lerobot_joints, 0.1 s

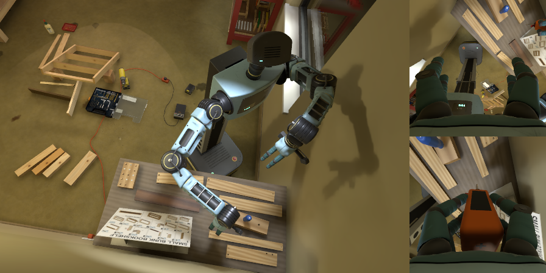R joints 47 69 -41 92 -105 99 -95, 473 -436 301, 0 -2 -100, 34 -94 2, 34, tips 19 -22 130, 19 27 131, -19 25 131, -19 -24 131. L joints 124 -13 -85 55 -60 105 -16, 392 -128 568, 0 0 -100, 0 -100 0, 112, tips 19 66 131, 19 -66 131, -19 -66 131, -19 66 131. Torso joints 861. Base. Camera 447 -612 1441, -29 29 -91, 56 82 8
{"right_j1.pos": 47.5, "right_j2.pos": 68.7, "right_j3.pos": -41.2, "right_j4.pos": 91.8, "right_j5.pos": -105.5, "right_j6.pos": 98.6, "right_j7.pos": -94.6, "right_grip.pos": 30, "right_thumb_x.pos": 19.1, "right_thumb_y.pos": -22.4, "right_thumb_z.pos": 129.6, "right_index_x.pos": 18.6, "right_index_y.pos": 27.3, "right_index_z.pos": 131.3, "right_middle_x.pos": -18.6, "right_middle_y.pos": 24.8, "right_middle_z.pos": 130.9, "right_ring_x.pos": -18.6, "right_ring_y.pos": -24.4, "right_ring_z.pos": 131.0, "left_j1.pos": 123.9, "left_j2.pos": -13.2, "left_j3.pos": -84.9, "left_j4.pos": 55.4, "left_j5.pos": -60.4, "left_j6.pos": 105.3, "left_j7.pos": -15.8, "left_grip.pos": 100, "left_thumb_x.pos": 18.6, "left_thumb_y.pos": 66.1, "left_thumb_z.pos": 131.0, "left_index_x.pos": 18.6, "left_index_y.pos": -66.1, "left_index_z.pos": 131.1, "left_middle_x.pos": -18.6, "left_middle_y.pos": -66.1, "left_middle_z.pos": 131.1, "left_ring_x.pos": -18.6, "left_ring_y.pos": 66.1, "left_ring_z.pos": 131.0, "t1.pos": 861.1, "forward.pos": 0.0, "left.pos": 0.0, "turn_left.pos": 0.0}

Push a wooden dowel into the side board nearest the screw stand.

{"right_j1.pos": 47.4, "right_j2.pos": 68.9, "right_j3.pos": -41.1, "right_j4.pos": 92.0, "right_j5.pos": -105.3, "right_j6.pos": 98.7, "right_j7.pos": -94.6, "right_grip.pos": 17, "right_thumb_x.pos": 18.2, "right_thumb_y.pos": 16.6, "right_thumb_z.pos": 106.0, "right_index_x.pos": 19.6, "right_index_y.pos": -30.6, "right_index_z.pos": 80.3, "right_middle_x.pos": -18.6, "right_middle_y.pos": -30.4, "right_middle_z.pos": 82.3, "right_ring_x.pos": -18.6, "right_ring_y.pos": 30.7, "right_ring_z.pos": 83.3, "left_j1.pos": 124.0, "left_j2.pos": -13.1, "left_j3.pos": -84.9, "left_j4.pos": 55.7, "left_j5.pos": -60.4, "left_j6.pos": 105.3, "left_j7.pos": -15.6, "left_grip.pos": 100, "left_thumb_x.pos": 18.6, "left_thumb_y.pos": 66.1, "left_thumb_z.pos": 131.0, "left_index_x.pos": 18.6, "left_index_y.pos": -66.1, "left_index_z.pos": 131.1, "left_middle_x.pos": -18.6, "left_middle_y.pos": -66.1, "left_middle_z.pos": 131.1, "left_ring_x.pos": -18.6, "left_ring_y.pos": 66.1, "left_ring_z.pos": 131.0, "t1.pos": 861.2, "forward.pos": -3.3, "left.pos": -10.6, "turn_left.pos": -6.1}
